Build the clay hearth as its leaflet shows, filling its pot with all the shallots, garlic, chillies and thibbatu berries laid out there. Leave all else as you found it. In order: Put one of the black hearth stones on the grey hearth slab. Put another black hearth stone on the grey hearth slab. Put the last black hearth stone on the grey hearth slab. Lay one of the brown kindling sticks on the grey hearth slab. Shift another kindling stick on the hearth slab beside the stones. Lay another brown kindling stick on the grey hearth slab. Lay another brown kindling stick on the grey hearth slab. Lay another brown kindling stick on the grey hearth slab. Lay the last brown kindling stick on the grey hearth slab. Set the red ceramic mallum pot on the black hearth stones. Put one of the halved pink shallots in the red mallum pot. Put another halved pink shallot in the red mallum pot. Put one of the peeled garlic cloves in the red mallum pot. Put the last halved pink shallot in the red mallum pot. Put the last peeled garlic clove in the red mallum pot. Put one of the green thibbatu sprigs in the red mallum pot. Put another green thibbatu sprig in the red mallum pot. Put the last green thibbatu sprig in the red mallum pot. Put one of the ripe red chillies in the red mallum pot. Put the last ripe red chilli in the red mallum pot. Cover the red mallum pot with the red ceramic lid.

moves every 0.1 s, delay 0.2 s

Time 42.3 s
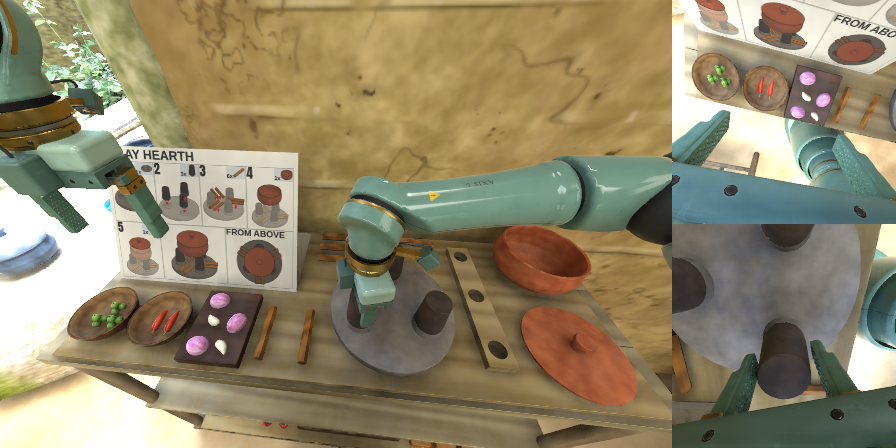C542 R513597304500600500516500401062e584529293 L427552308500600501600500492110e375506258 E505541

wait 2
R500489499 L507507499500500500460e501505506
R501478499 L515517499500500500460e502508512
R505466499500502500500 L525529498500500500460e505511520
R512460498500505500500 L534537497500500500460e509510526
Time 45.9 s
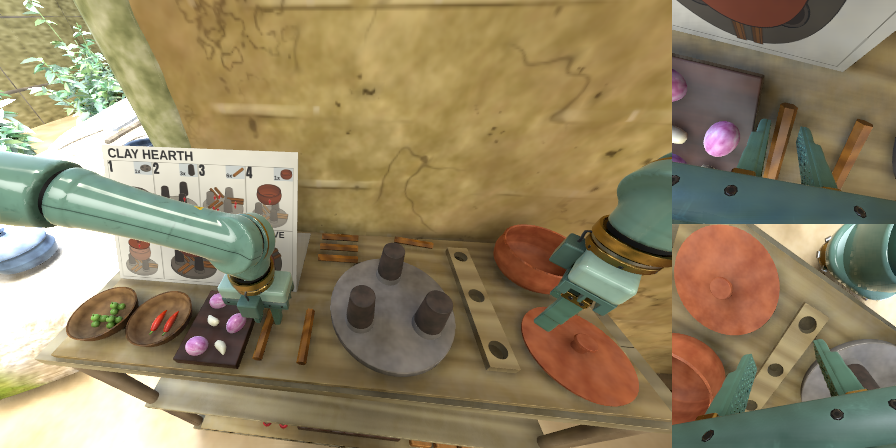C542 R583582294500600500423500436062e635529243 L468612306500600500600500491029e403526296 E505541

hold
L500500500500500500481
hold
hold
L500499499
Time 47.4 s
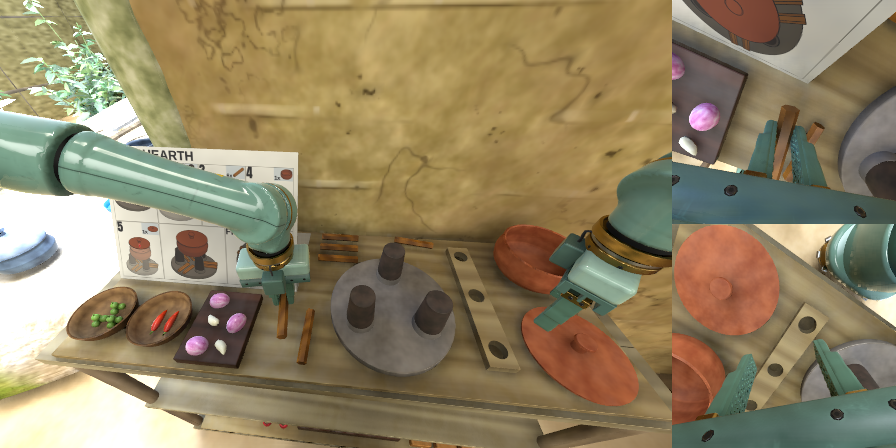C542 R583582294500600500423500436062e635529243 L478599312499600500599501516016e411518299 E505541

L544465524500469500500
L541484522501471499500
L536507520502475499500
L529533517501480500500
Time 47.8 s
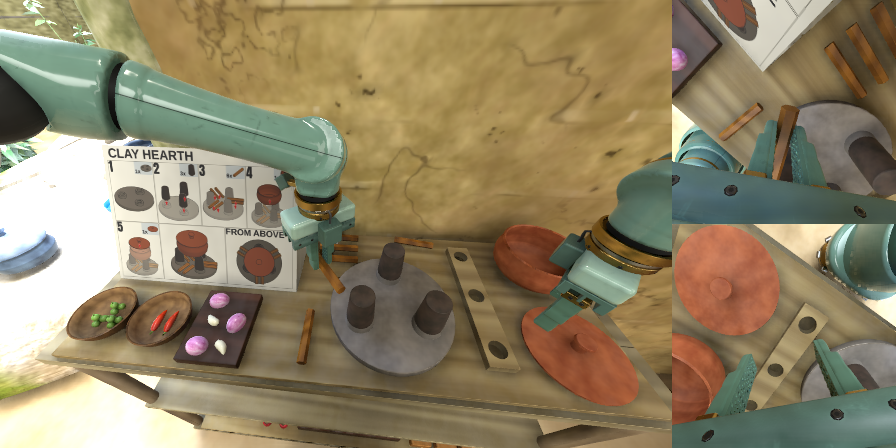C542 R583582294500600500423500436062e635529243 L497584322499600499582501557016e430506300 E505541

L523548513501484500500
L516549509501488499500
L510540506501492499500
L505527503501496499500
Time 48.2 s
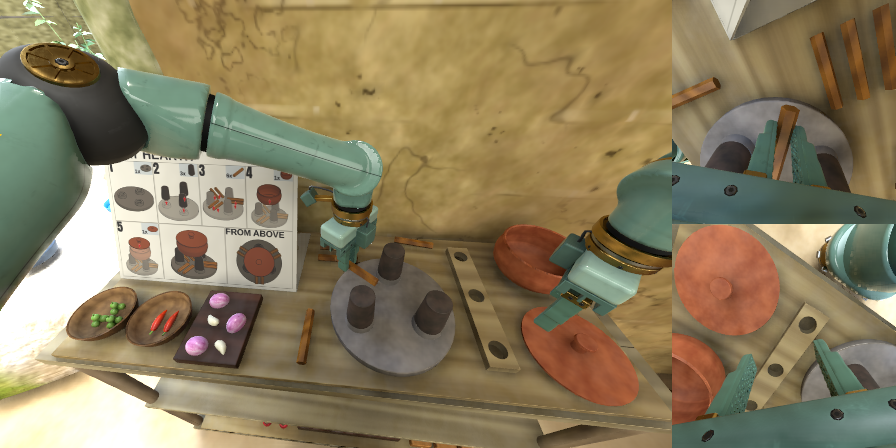C542 R583582294500600500423500436062e635529243 L509598328499600499563501578016e446512302 E505541

L502517501501498500510
L500508500501499500506
L499503500
hold
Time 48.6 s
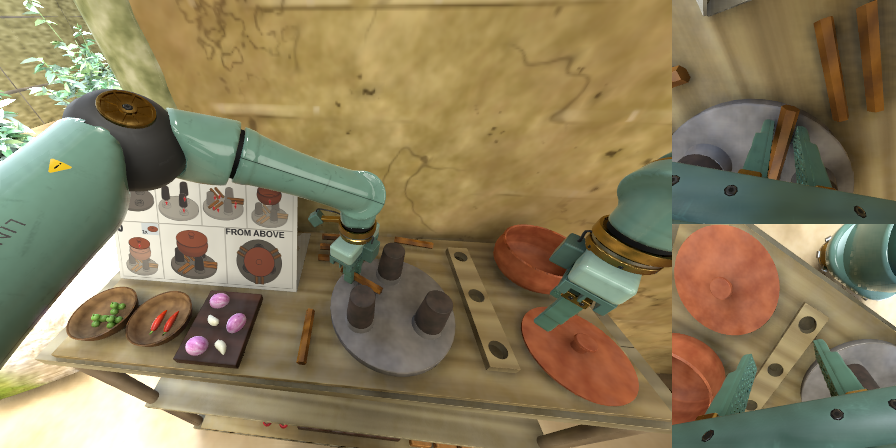C542 R583582294500600500423500436062e635529243 L511607329500600500558500582022e451520304 E505541

hold
hold
L500489501
L498479504500497500506
L494476512500489500500
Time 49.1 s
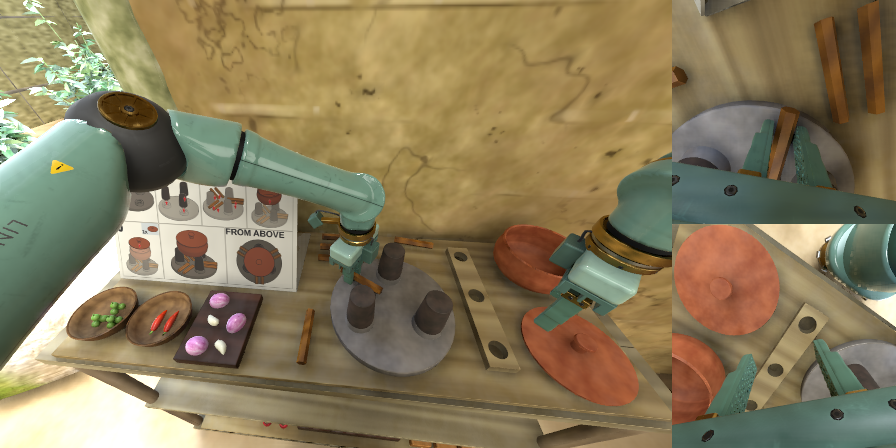C542 R583582294500600500423500436062e635529243 L511608329500600500558500582022e451521304 E505541

L490481521500481500500
L486489530500475500500
L484496534500472500500
L486499528500475500500
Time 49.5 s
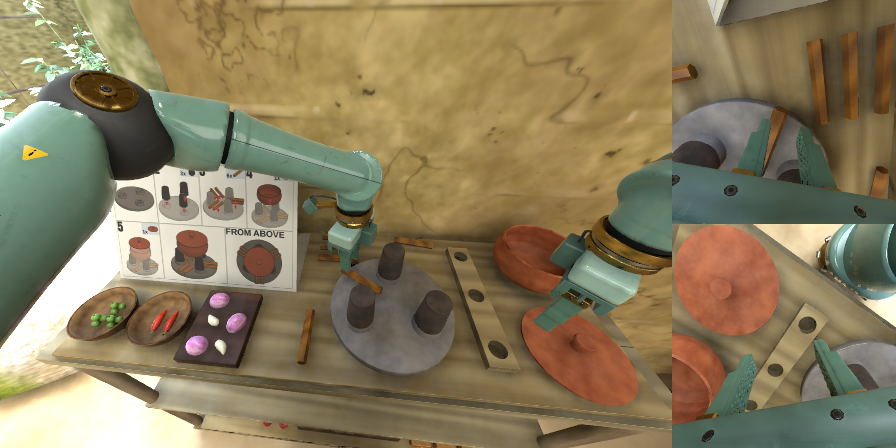C542 R583582294500600500423500436062e635529243 L509600334500600500545500589028e450517304 E505541

L490499519500483500500e499508502
L495499510500491500500e499507502
Le499504501
hold
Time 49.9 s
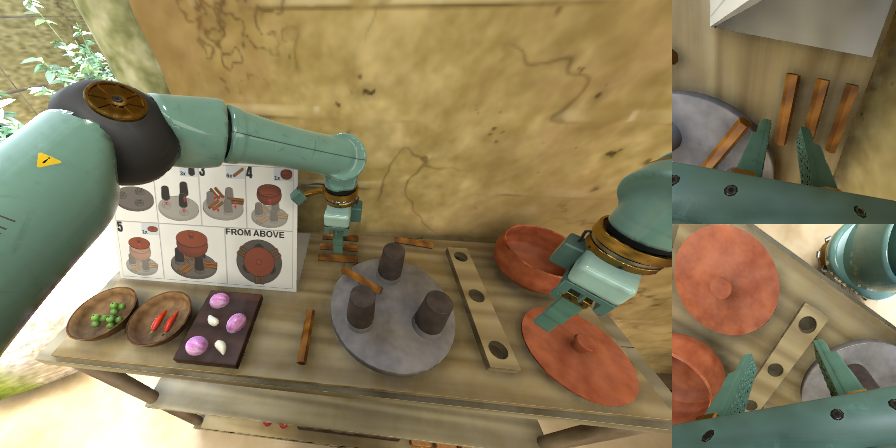C542 R583582294500600500423500436062e635529242 L503599346500600499513501599028e450519304 E505541

R500499499
L500501499
L503506498500500496500
L506513497500500491500
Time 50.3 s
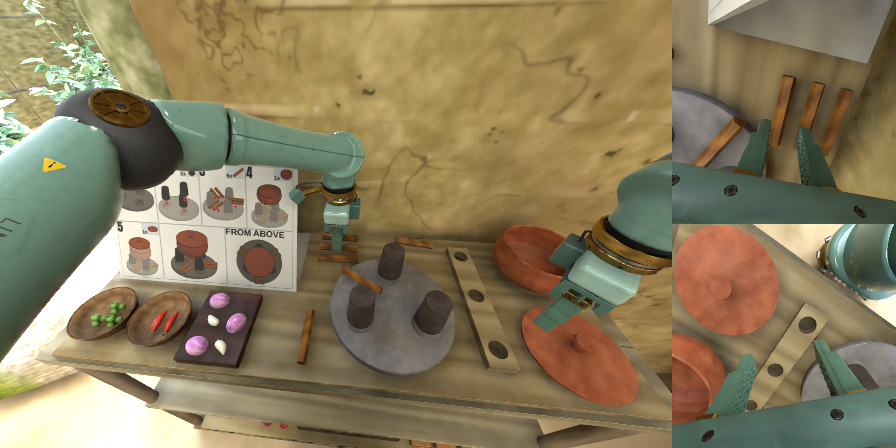C542 R583582294500600500423500436062e635529243 L503599347500600499510501599028e449520304 E505541

L507520497499499488500
L507525496499499488500
L505524497500500492500
L502519498
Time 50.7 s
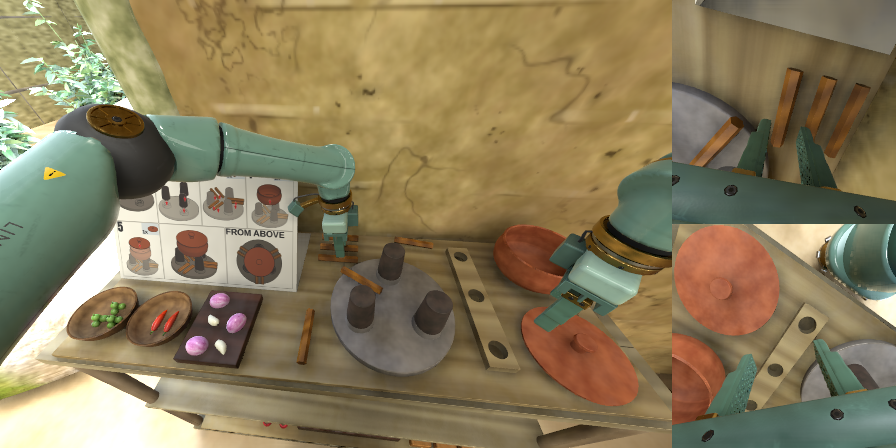C542 R583582294500600500423500436062e635529242 L505605346512599499509500600028e445524306 E505541

L500511499
hold
hold
L500499500
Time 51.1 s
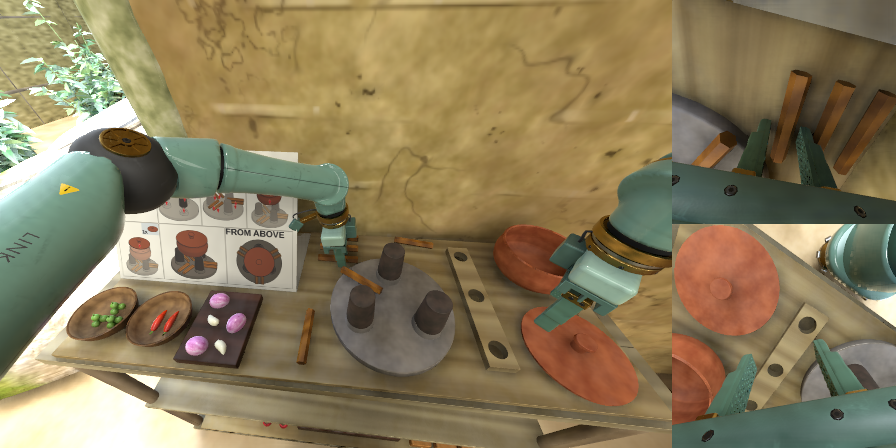C542 R583582294500600500423500436062e635529242 L506612346517599499510500600028e443530307 E505541

L500499500500500500481
hold
hold
hold
hold
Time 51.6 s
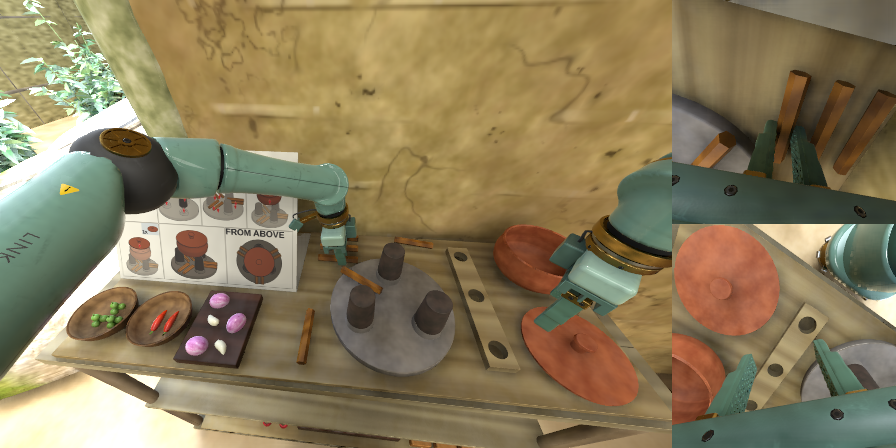C542 R583582294500600500423500436062e635529242 L506612346517599499510500600016e443530307 E505541

hold
R496502511501497499467 L501490497500501500500
R491506525501493498500 L502480493500503500500
R485511541502488498500 L504469484500509500500
R480513553503485498500e475494547 L506465472499515500500
R477515561504482497500 L510469458499522500500
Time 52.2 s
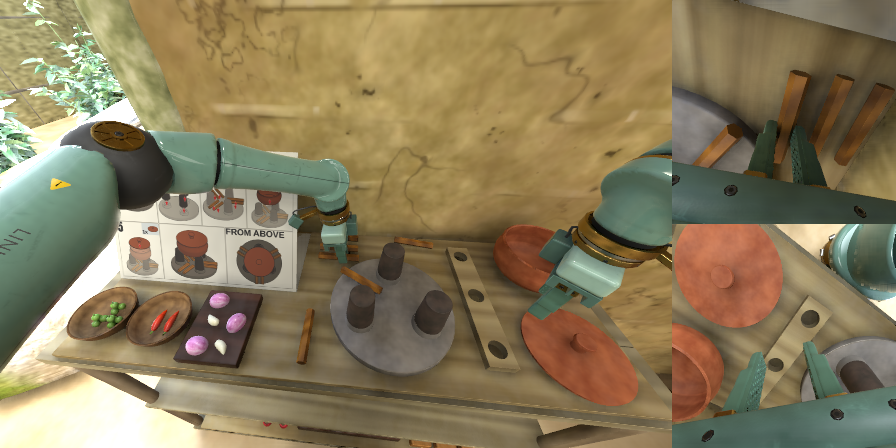C542 R582583297501600501425501434041e633529248 L507610345517599499511499599016e442527306 E505541

R476515564504481497500 L511481450499527500500
R476517566505481497500 L511496451499526500500
R477516565505482498500 L509509461499520500500
R476516564506481498500 L506521475499513500500
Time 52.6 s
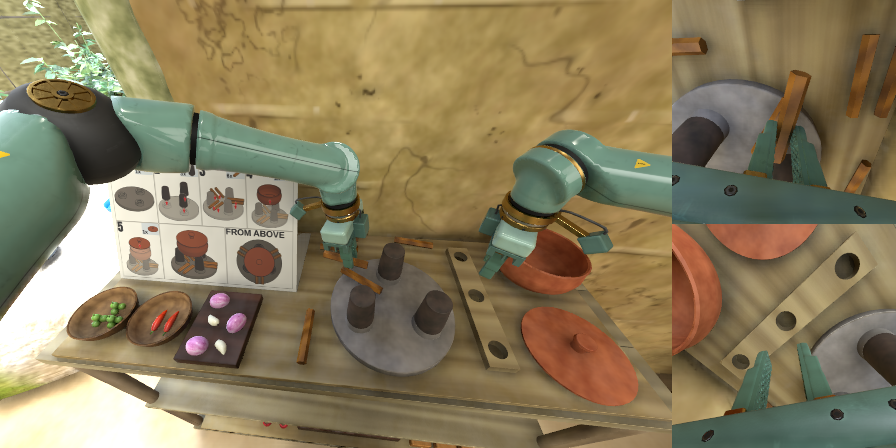C542 R572589323504600505445506417029e621527268 L510597329516599494540499592016e439518305 E505541

R477514561506482498500 L502526488499506500500
R482511548505486499500 L500522496
R487508534504490499500 L500514498500501500510
R494503518 L501506499500500500506
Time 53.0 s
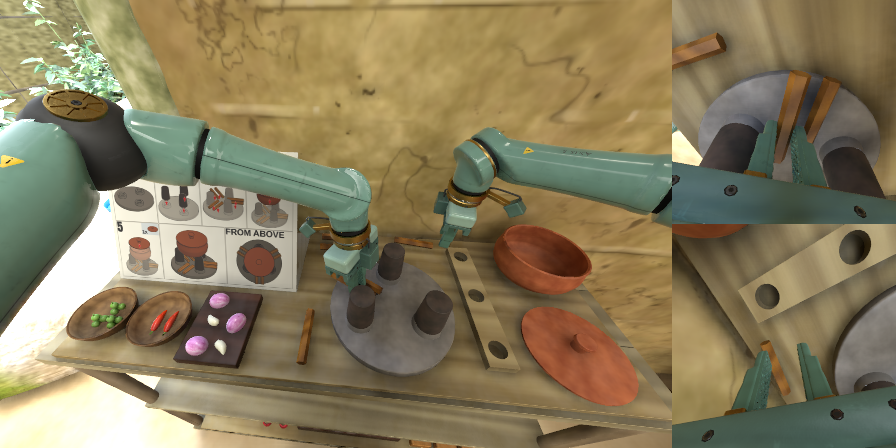C542 R563596349504599511468512406029e603531284 L513604318514598490557500582016e441522305 E505541

hold
hold
hold
R500500500
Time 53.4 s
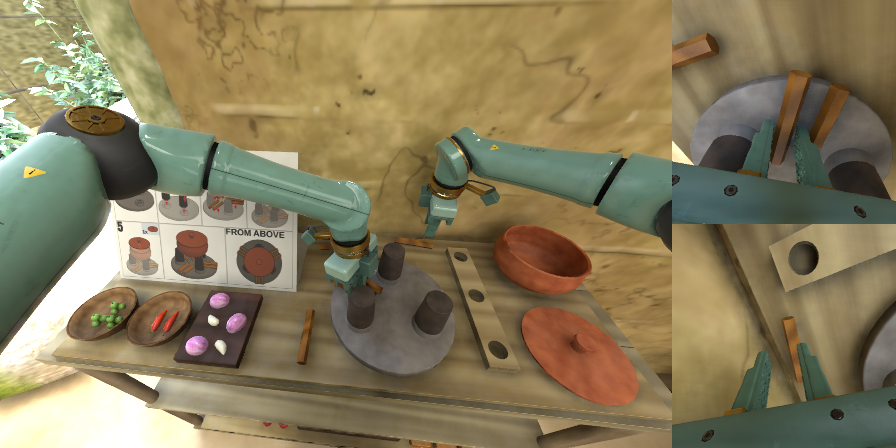C542 R559599358504599515477515404029e595533289 L513608318514598489557501582022e441524306 E505541

hold
hold
hold
R499507499 L500489500
R498515499 L499476500
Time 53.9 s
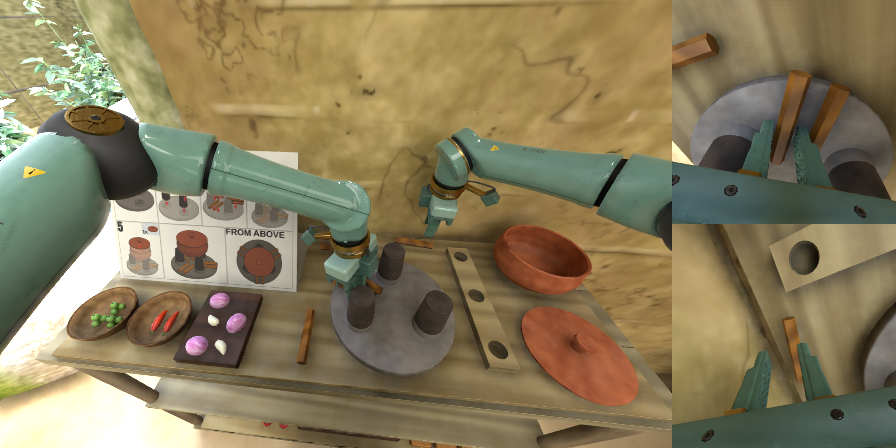C542 R559599358504599515476516404029e595534289 L513608318514598490557500582022e441524306 E505541

R497523498 L499459499501501500500
R497527498 L495449498501502500500e492467491
R499525498500501500500 L482454493501507502500
R500519499 L467467487502512504500
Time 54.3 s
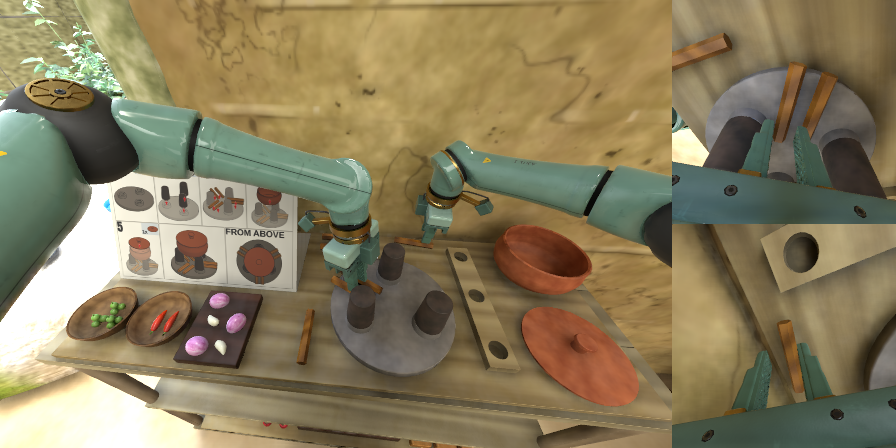C542 R558604358504599515476515404029e595537289 L513599318514598490558500582022e440519305 E505541

R499511499 L451480482504518505500
L441489479505522505500
L439495477505524505500
L443496478505522505500
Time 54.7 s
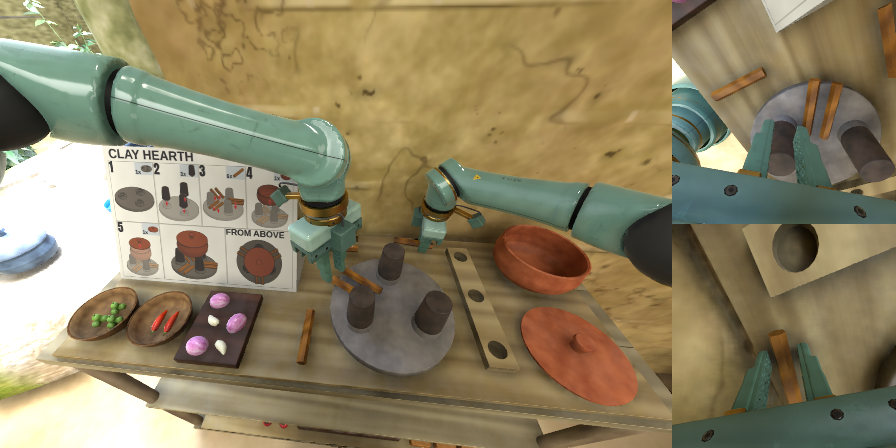C542 R558613358504599515475515404029e593542290 L497584313508599493573499569022e429508300 E505541

L454497483504518504500
L468498488503513503500
L483500493
L494500497500502502500
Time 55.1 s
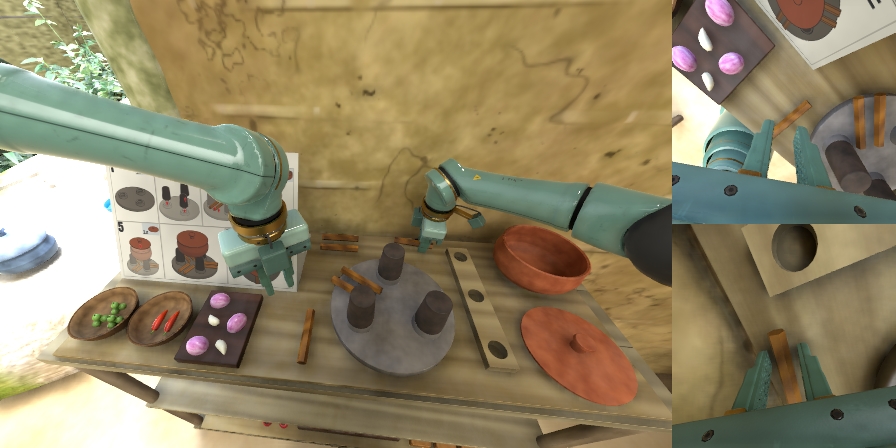C542 R558613358504599515475515404029e594542290 L476582305502600500589499545022e409506293 E505541

hold
hold
R500499499500500500481
hold
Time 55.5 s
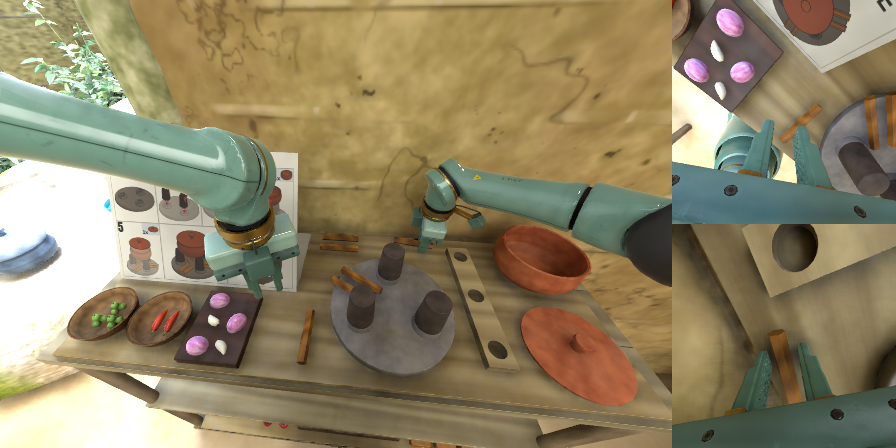C542 R558613358504599515475515404029e593542290 L474582304500600500591500542022e405506291 E505541

hold
hold
hold
R500500500500500500494
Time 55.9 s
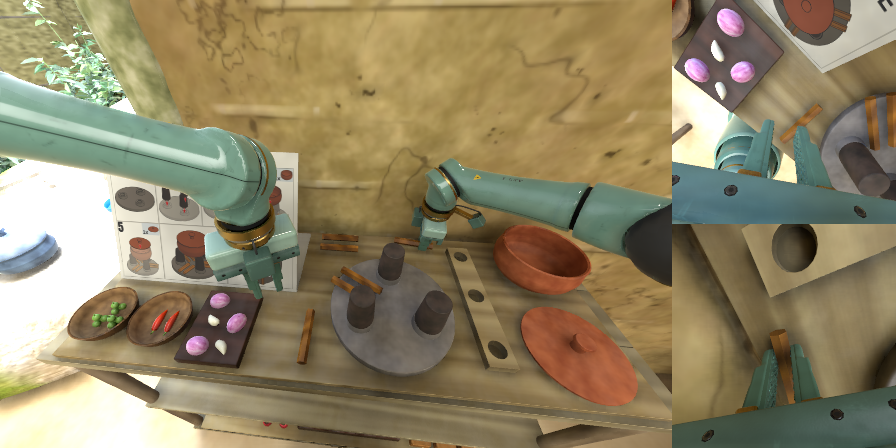C542 R558613358504599515475515404015e594542290 L474582304500600500591500542022e406506291 E505541

hold
hold
R503492494499496500500
R506485487498491500500
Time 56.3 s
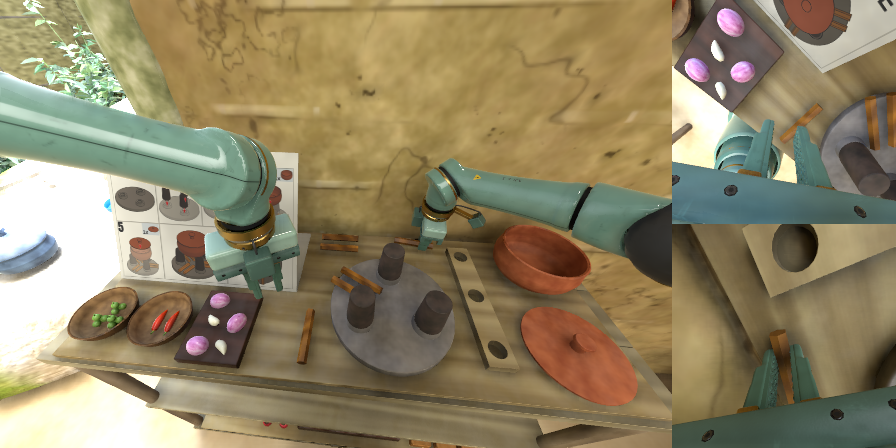C542 R558613358504599515475515404014e594542290 L474582304500600500591500542022e406506291 E505541

R511481476496483501500
R513482466494475501500
R510487460493470500500
R503492459492469499500
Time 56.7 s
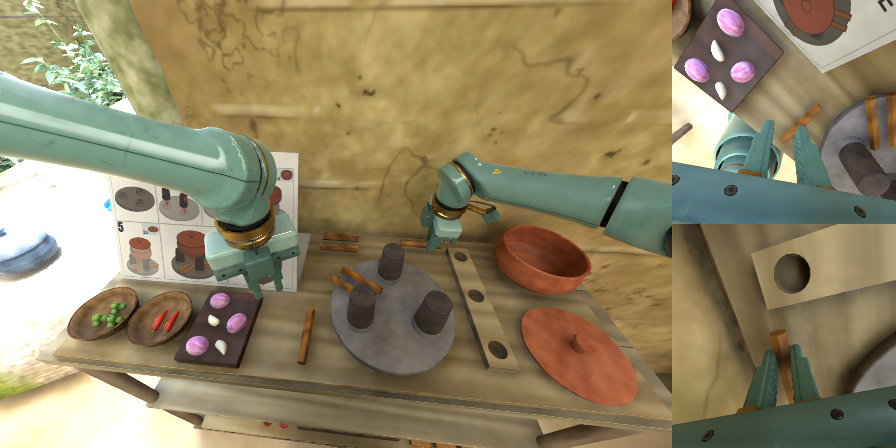C542 R561608351501599512493512401014e599538287 L474582304500600500591500542022e406506291 E505541

R489496459493472498500
R478498462494478498500
R474502469496486499500
R476506478498493500500
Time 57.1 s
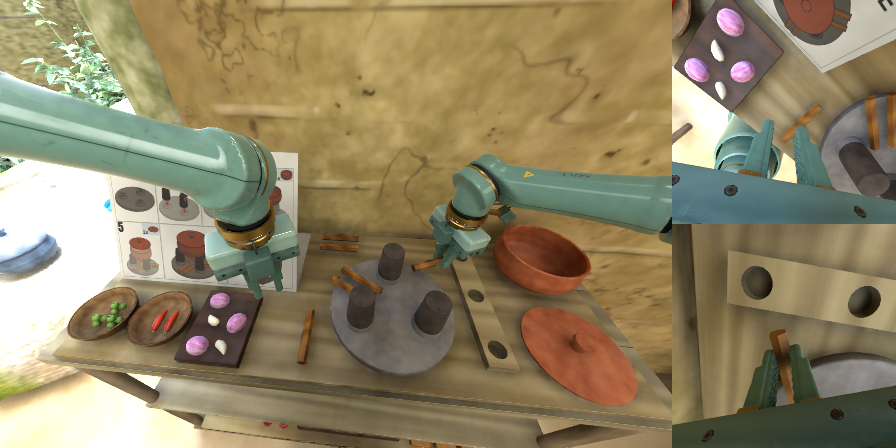C542 R560605334500600503533503406014e608533281 L474582304500600500591500542022e405506291 E505541

R482508486
R489507492499500500510
R495504496499500500508
hold
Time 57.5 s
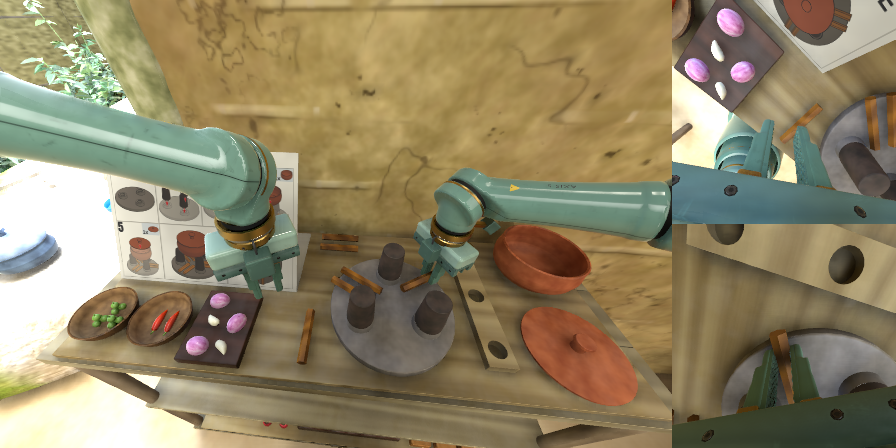C542 R552607326500600500542500409017e607533282 L474582304500600500591500542022e406506291 E505541

hold
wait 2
R501487498501501500500 L506507495500507500506
R505474495501502500500 L513515489500516500500
R517465483500508500500 L522525481500526500500
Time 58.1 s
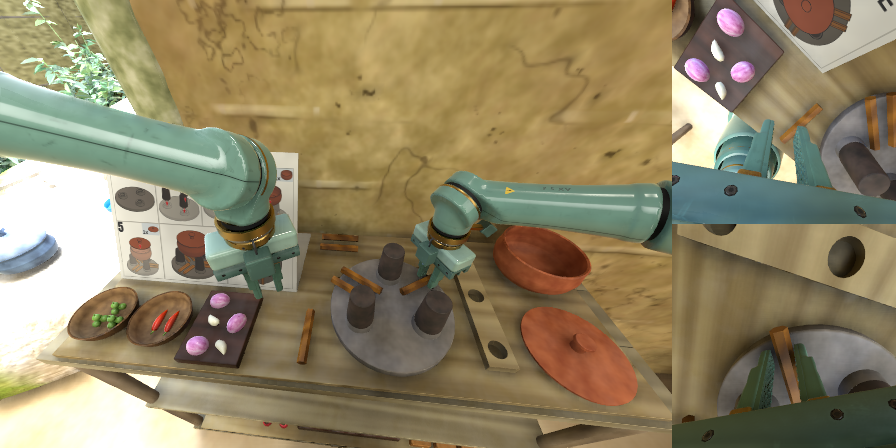C542 R551608326500600500542500409022e606534282 L474582304500600500591500542022e406506291 E505541

R530465469499514501500 L528531477500531499500
R540469459500519501500 L526528479500528499500
R545474454500521500500 L519520484500521500500
R546477453499522500500 L509510491500511500500
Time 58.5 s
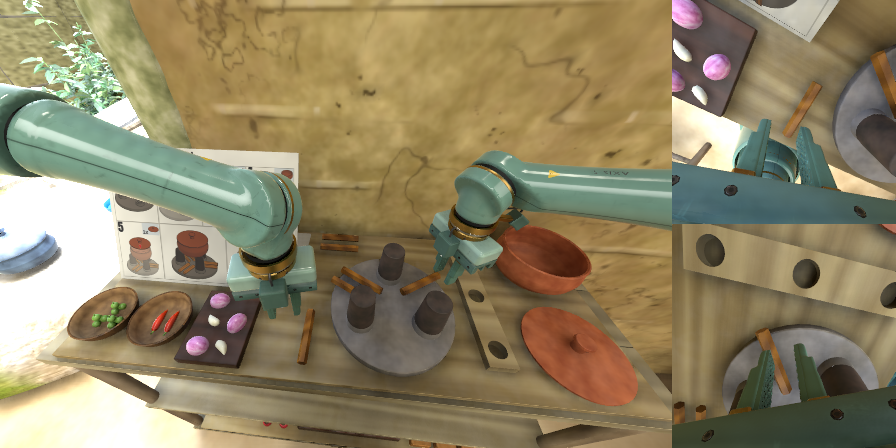C542 R558595319500600500532500405022e615527275 L482592297500600500599500510028e414512298 E505541

R544479454498521500500 L503503497500504499500
R536483463499517500500
R525488474499512499500 L500500499
R513494486499507499500
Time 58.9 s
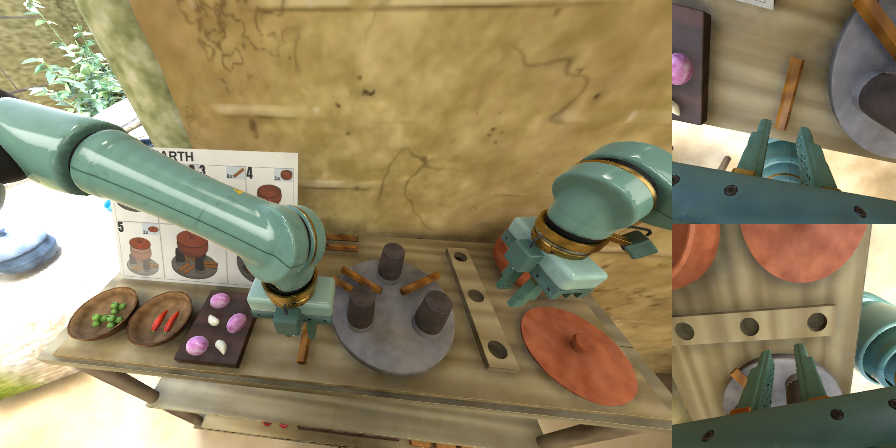C542 R576585301499600501502501400022e631526252 L487598293500600500600500491028e419517301 E505541

R505498495
hold
hold
L500516500
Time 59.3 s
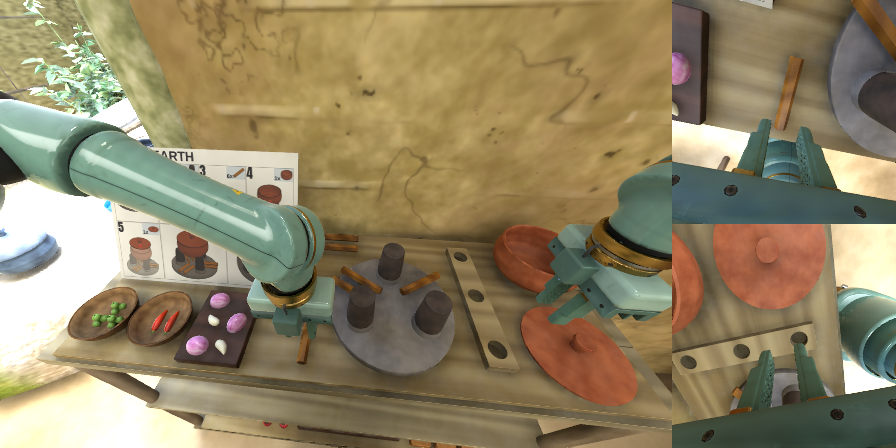C542 R583582294500600501491501400022e635528242 L487598293500600500600500491028e419517301 E505541

L500531500
L500537499
L500531499
L500519499
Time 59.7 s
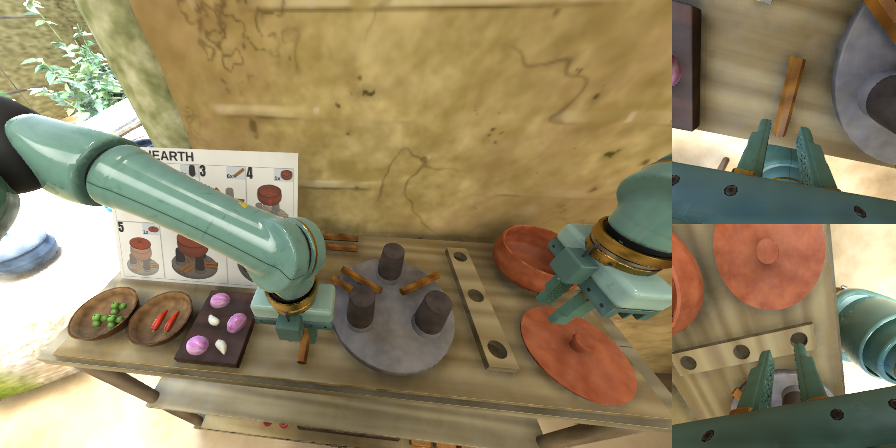C542 R583582294500600501491501400022e635528242 L487602293500600500600500491028e420521303 E505541

hold
hold
hold
L500499500500500500481
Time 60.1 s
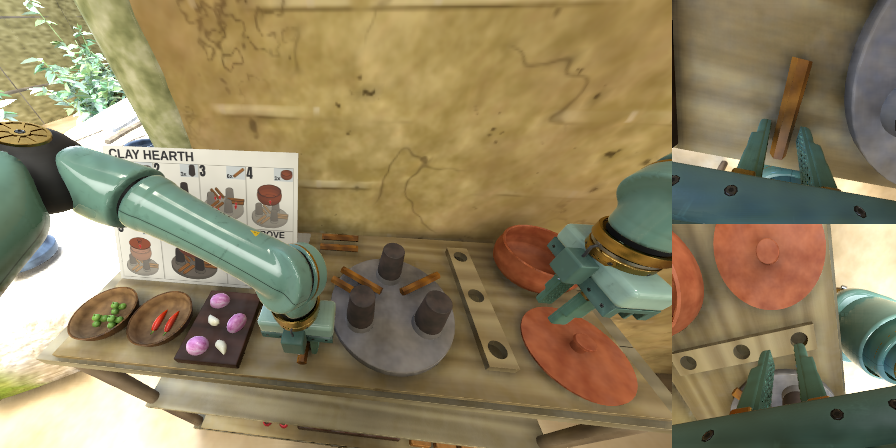C542 R583582294500600500491500400022e635527242 L487613293500600500600500491028e422528304 E505541

hold
hold
hold
hold
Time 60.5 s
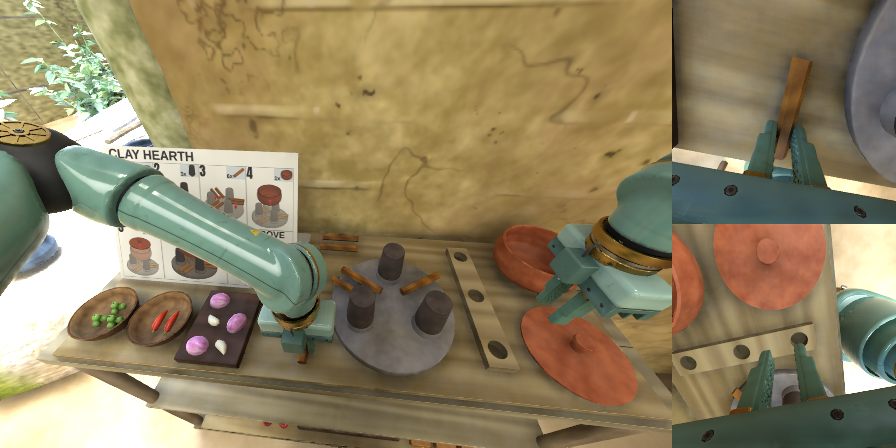C542 R583582294500600500491500400022e635527242 L487613293500600500600500491016e422528304 E505541

hold
L503490499
L507478498
L515464497e510477498
L522454496
L529448495500500501500
